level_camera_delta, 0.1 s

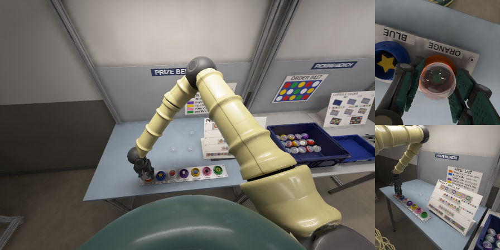R -250 780 326, 1 100 0, -100 1 -9, 46. Base. Camera 826, 0 72 70, 100 0 0

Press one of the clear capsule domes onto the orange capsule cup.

R501496499500500500490 B500500500
